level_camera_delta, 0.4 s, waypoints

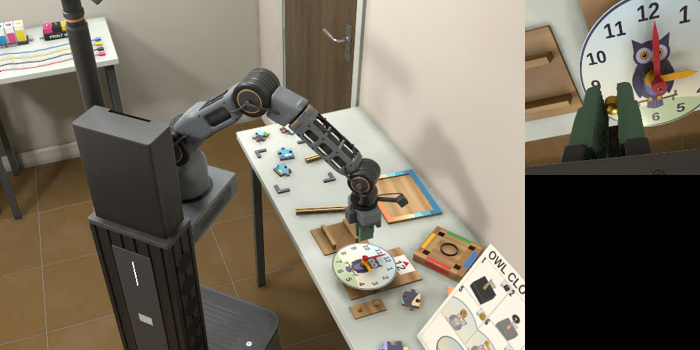R 235 1145 1214, 7 100 -2, 28 -4 -96, 12. Base. Camera 1265, -2 61 79, 100 3 0

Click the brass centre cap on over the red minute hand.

R499509451503510508488 B500500500
